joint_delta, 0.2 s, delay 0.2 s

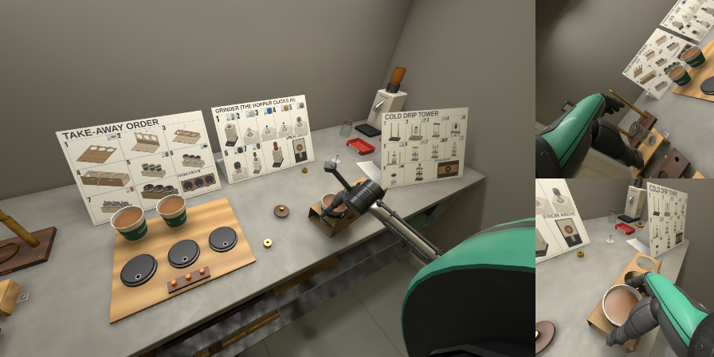R joints -16 42 14 119 10 -74 92, 431 -453 83, 39 14 -91, 32 -95 -1, 95, tips 15 -7 124, 21 103 125, 3 103 125, -12 100 122, -28 100 105. L joints -22 39 44 130 69 -57 -25, 422 403 245, 47 3 -88, -83 35 -43, 96, tips 15 10 124, 21 -104 125, 4 -104 125, -12 -105 122, -28 -102 104. Torso joints 290. Base. Head -26 36. Camera 113 -39 575, 68 -36 -64, -44 -90 4

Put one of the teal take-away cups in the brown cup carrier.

R523518506539508448488497t500500500i500499500m500498500r500501500l500501500 Lt500500500i500500500m500500500r500500500l500499499 E500500
